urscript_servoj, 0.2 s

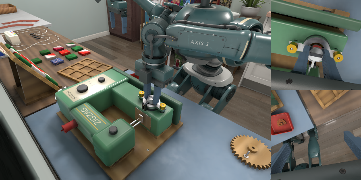R joints 145 54 -113 114 -53 98 -123, 346 -230 236, 0 0 -100, 0 -100 0, 110. L joints 113 45 -101 101 107 -92 66, 455 202 131, 1 0 -100, -21 98 0, 27. Torso joints 257. Base. Camera 724 543 471, -42 -69 -58, -85 53 -1
servoj([2.5233, 0.9362, -1.9771, 1.9933, -0.9266, 1.7141, -2.1528]) # right
rq_move(0) # right
servoj([1.9760, 0.7860, -1.7677, 1.7585, 1.8601, -1.6104, 1.1601]) # left
rq_move(193) # left
set_torso([0.257])
set_base([0.000, 0.000, 0.0000])

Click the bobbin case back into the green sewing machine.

servoj([2.5201, 0.9292, -1.9773, 1.9830, -0.9257, 1.7155, -2.1568]) # right
servoj([1.9489, 0.7885, -1.7825, 1.7688, 1.8380, -1.5829, 1.1569]) # left
rq_move(255) # left
set_torso([0.256])
set_base([0.000, 0.000, -0.0001])
